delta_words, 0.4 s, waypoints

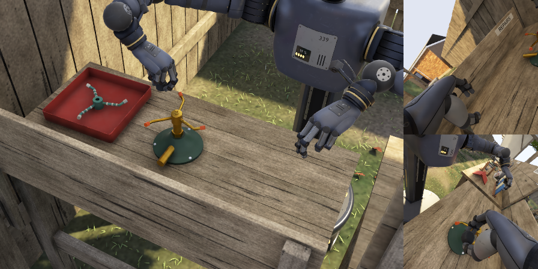R -108 801 996, 0 100 0, 93 0 -38, 24, tips 15 26 124, 24 65 125, 6 64 125, -10 43 56, -22 42 51. L 261 779 728, -26 94 -22, 79 34 52, 44, tips 15 -18 124, 24 -76 125, 6 -76 126, -10 -40 66, -22 -39 60. Camera 980, 0 71 70, 100 -1 0

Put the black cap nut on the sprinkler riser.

R right 31 down 1 near 52 ccw 40 close 15t501519494i499491498m500490496r500501500l501499500 L right 0 tipaway 0 close 1t500500500i500501500m500499500r500500500l500500499
